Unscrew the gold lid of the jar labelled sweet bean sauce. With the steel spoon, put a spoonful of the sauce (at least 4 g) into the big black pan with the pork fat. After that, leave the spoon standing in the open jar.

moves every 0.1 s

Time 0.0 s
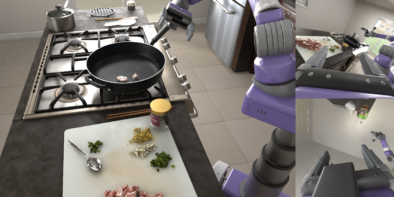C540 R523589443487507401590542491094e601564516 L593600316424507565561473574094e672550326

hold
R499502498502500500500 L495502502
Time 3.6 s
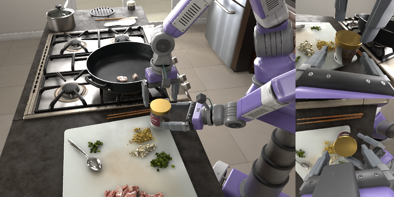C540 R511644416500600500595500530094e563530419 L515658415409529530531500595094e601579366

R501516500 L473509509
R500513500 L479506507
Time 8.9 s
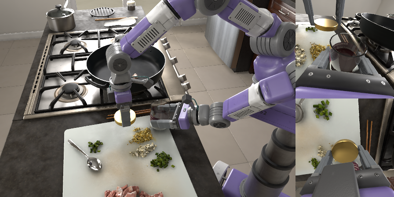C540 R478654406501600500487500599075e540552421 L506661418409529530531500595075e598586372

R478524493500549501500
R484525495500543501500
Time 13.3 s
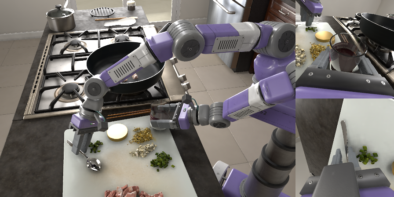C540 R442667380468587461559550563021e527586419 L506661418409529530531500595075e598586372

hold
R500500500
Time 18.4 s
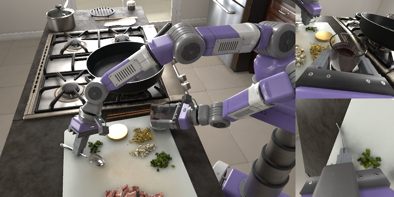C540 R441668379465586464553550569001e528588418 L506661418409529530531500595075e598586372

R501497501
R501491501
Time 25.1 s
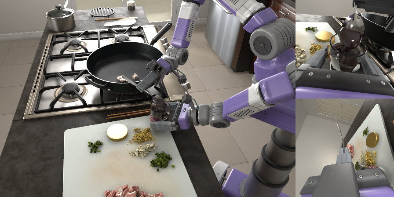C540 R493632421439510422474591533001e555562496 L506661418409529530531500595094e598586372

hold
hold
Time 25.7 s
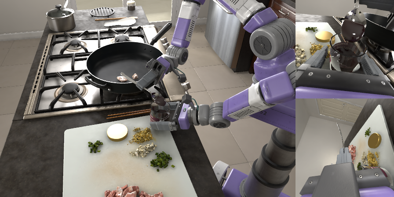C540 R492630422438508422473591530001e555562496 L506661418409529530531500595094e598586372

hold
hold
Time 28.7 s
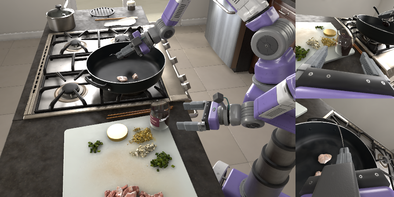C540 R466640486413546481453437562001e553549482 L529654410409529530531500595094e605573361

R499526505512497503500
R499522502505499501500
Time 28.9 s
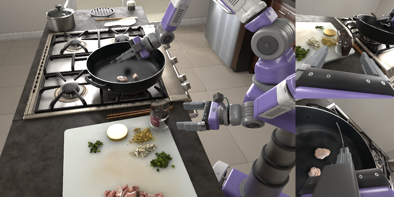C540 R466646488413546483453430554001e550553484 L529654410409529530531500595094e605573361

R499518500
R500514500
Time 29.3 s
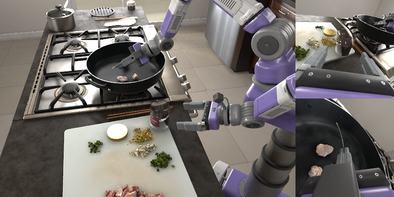C540 R466652488413546484453430554001e547558485 L529654410409529530531500595094e605573361

R500505500
hold
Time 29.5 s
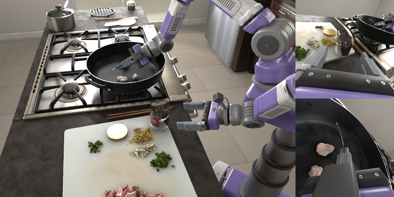C540 R466654488413546484453430553001e547559485 L529654410409529530531500595094e605573361

R501502500500500500500
hold
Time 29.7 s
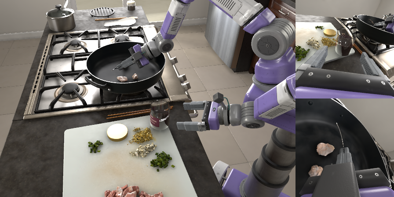C540 R466654488413546484453429553001e547560485 L529654410409529530531500595094e605573361

R500501500
hold
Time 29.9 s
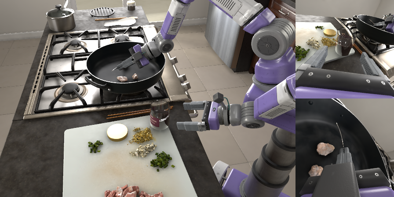C540 R466654488413546484453429553001e547560485 L529654410409529530531500595094e605573361

hold
R498501501
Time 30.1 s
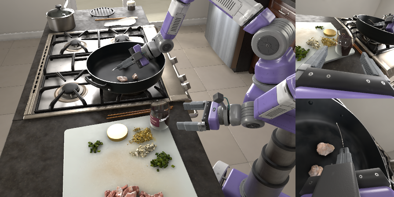C540 R466654488413546484453429553002e547560485 L529654410409529530531500595094e605573361

R496502503
R493502505
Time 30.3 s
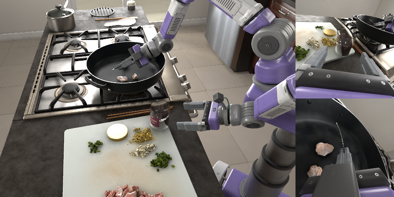C540 R465654488413546484453429553002e547560485 L529654410409529530531500595094e605573361

R491502507
R489501508
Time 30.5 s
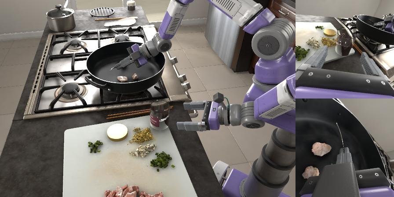C540 R463654490413546484453429553001e546561486 L529654410409529530531500595094e605573361

R489501509
R489498508
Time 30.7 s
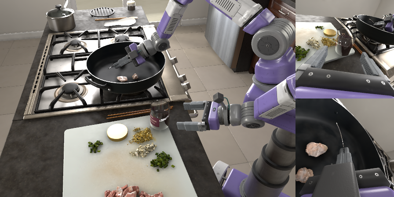C540 R461654492413546484453429553001e546562486 L529654410409529530531500595094e605573361

R491494506
R494487504
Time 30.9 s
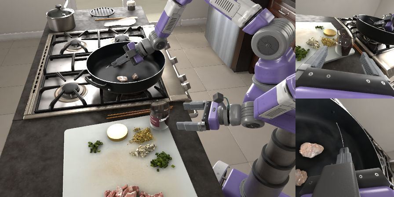C540 R459653493413546484453430553001e546562486 L529654410409529530531500595094e605573361

R498480502
R501476499
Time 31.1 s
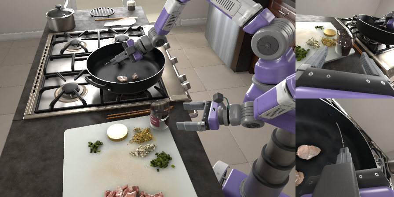C540 R458649494413546484453430553001e547560485 L529654410409529530531500595094e605573361

R503476498
R503481497
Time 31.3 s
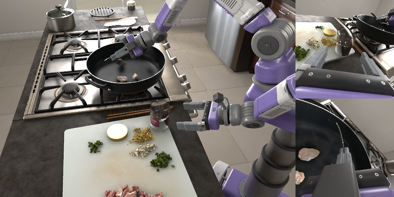C540 R459644493413546484453430553001e549555484 L529654410409529530531500595094e605573361

R502486498
R501493499
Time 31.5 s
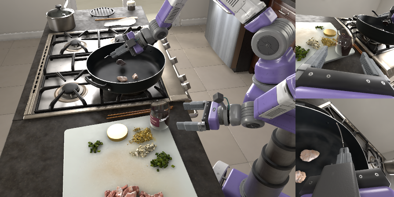C540 R459641493413546484453430553001e550553483 L529654410409529530531500595094e605573361

hold
hold
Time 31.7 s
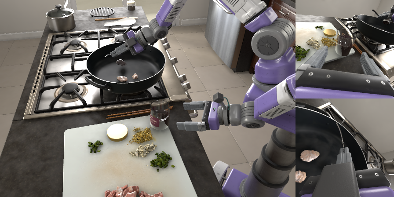C540 R459640493413546484453430553001e550552483 L529654410409529530531500595094e605573361

R500500500
hold
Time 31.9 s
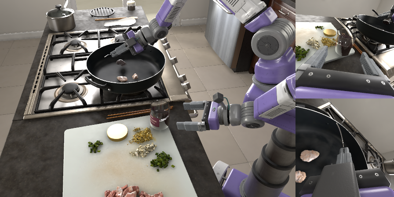C540 R459640493413546484453430553001e550553483 L529654410409529530531500595094e605573361

hold
hold
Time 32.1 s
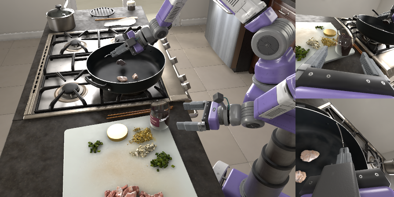C540 R459640493413546484453430553001e550552483 L529654410409529530531500595094e605573361

R502495496494501499500
R504488491487503498500
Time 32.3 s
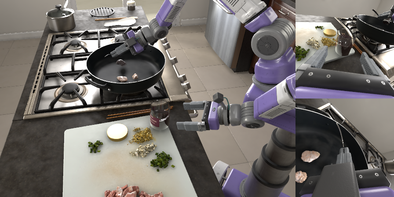C540 R460639492413546483453432556001e550552483 L529654410409529530531500595094e605573361

R507479485478505497500
R510473480470507497500
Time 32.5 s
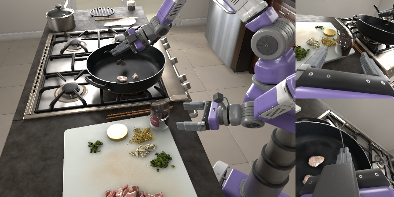C540 R461635489413544479454443568001e553549482 L529654410409529530531500595094e605573361

R511471480465508496500
R511472480462508495500
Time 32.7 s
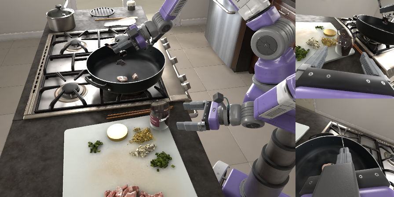C540 R464629484413540473458464583001e556545481 L529654410409529530531500595094e605573361

R512474482461508495500e514489500
R513477484461508495500e512491501
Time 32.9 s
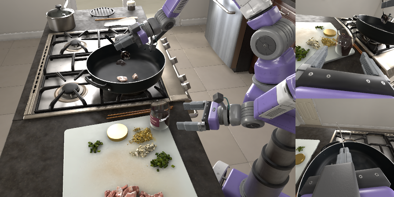C540 R466623480412535467463492592001e559542481 L529654410409529530531500595094e605573361

R514481485461508495500e508493501
R514484485461508495500e506495501
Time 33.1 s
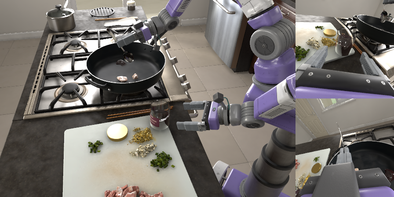C540 R469618477411528463469522592001e561540481 L529654410409529530531500595094e605573361

R515489485461508495500e505498502
R516492483464507496500
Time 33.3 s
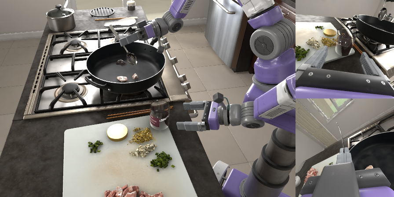C540 R473616473410520462476550583001e562540481 L529654410409529530531500595094e605573361

R517496476472502497500
R517498466481495498500
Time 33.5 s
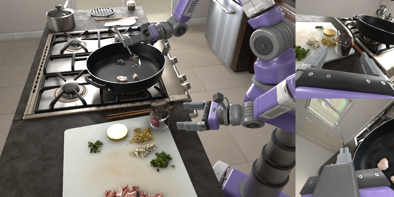C540 R477614468409513460479568571001e562540481 L529654410409529530531500595094e605573361

R518501454493488500500
R519503445502482503500
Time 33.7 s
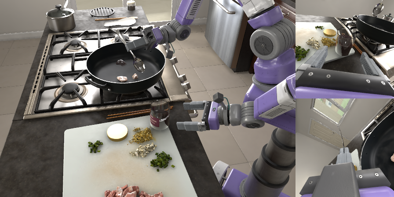C540 R481615458413510452474573564001e562540481 L529654410409529530531500595094e605573361

R520504442506480505500
R522504441508479505500
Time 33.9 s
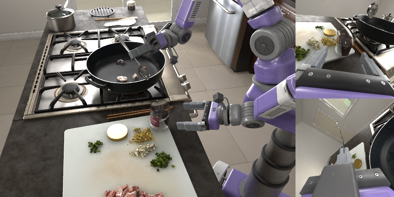C540 R485615445421510440462569562001e560540480 L529654410409529530531500595094e605573361

R523504441508479504500
R523505444508480505500e494502495
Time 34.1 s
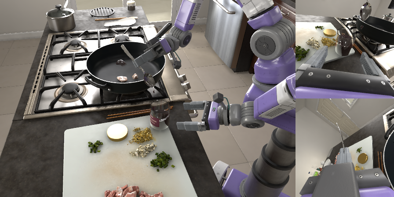C540 R490616432431511429450563559001e559540478 L529654410409529530531500595094e605573361

R522509452509482507500
R519514462509485510500
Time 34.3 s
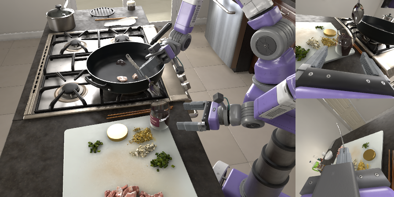C540 R495618421441513421439556555001e557541477 L529654410409529530531500595094e605573361

R515520475508489511500
R511526486508492511500
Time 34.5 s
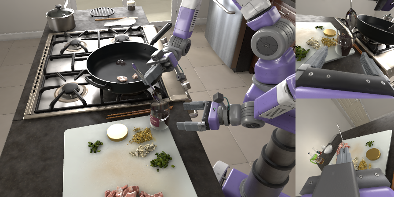C540 R498622415447513416429547553001e554545478 L529654410409529530531500595094e605573361

R507529493506495509500
R504530497504498505500
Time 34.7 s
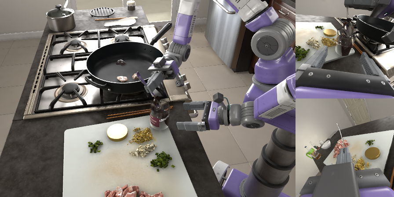C540 R500629413449514415424539552001e550551480 L529654410409529530531500595094e605573361

R502527498503499502500
R500523499
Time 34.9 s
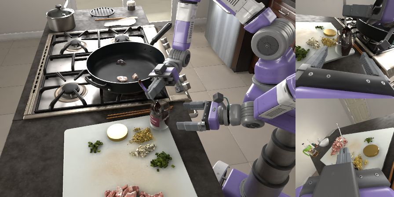C540 R501635413450514415423537552001e547556482 L529654410409529530531500595094e605573361

R500519500502500500500
R500515500
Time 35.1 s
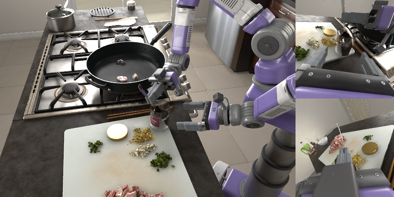C540 R501639412450515415422536552001e545560483 L529654410409529530531500595094e605573361

R500510500501500499500
R500507500
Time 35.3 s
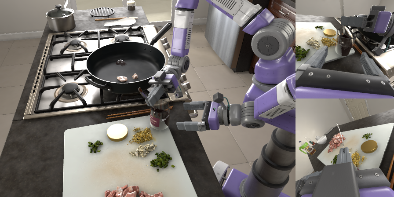C540 R501642412450516415423536552001e544562483 L529654410409529530531500595094e605573361

hold
hold
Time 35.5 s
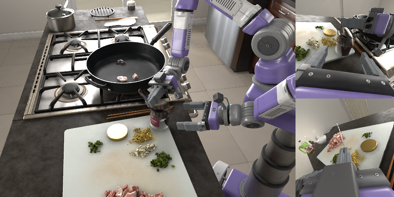C540 R501643412450517415423536552001e544563483 L529654410409529530531500595094e605573361

hold
hold
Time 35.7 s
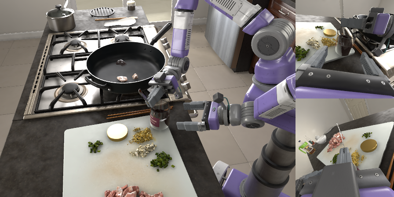C540 R501643412450517415423536552001e544562483 L529654410409529530531500595094e605573361

hold
R500500500500500500519
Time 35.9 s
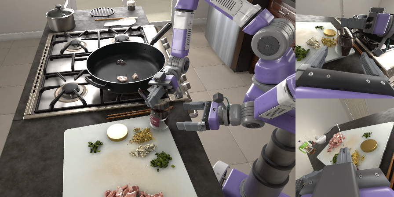C540 R501643412450517415423536552001e544562483 L529654410409529530531500595094e605573361

hold
hold
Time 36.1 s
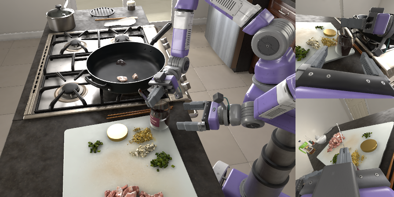C540 R501643412450517415423536552007e544562483 L529654410409529530531500595094e605573361

hold
hold
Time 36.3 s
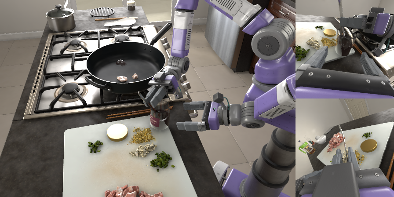C540 R501643412450517415423536552020e544562483 L529654410409529530531500595094e605573361

hold
R500500501
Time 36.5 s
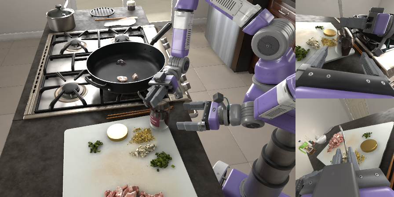C540 R501643412450517415423536552020e544562483 L529654410409529530531500595094e605573361

R502499504
R505497509500500500540e506496506
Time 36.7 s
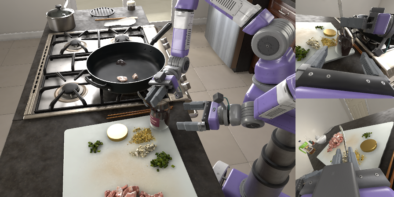C540 R501643413450517415423536552020e544562484 L529654410409529530531500595094e605573361

R509495515
R511492519501500499500
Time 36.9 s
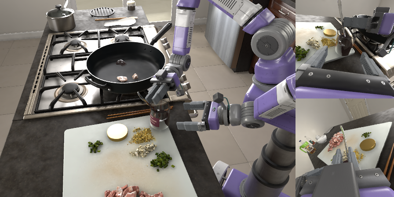C540 R503642416450517415423536553020e546561485 L529654410409529530531500595094e605573361

R511487519505500497500
R511482517509500495500
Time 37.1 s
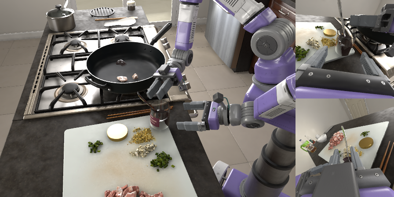C540 R505639421450521416424536554040e550555485 L529654410409529530531500595094e605573361

R510478515512500493500
R508476514514500492500
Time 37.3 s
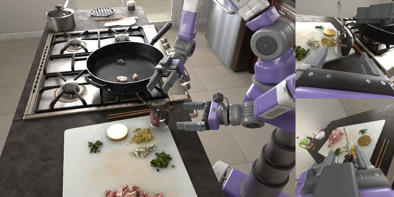C540 R508634424452531418426535557060e556544479 L529654410409529530531500595094e605573361

R507476513514500492500
R506478511512500493500
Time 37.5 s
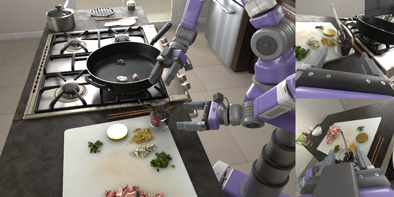C540 R509628427454543422428533561060e563533472 L529654410409529530531500595094e605573361

R504484508509500495500
R502491504505500497500
